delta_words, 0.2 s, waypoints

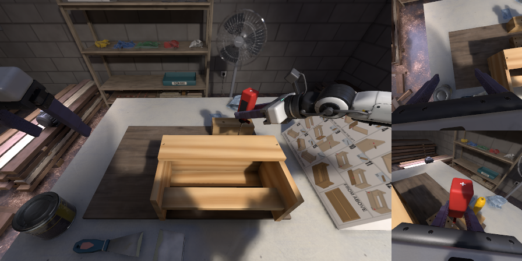R 175 329 451, -53 57 63, 76 -1 64, 42. L -325 242 260, 0 94 34, 100 0 0, 112. Base. Head 0 43. Camera 532, 0 68 73, 100 0 0

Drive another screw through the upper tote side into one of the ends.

R right 1 down 5 near 1 tipaway 0 close 10 L right 0 tipaway 0 B500500500 E501500
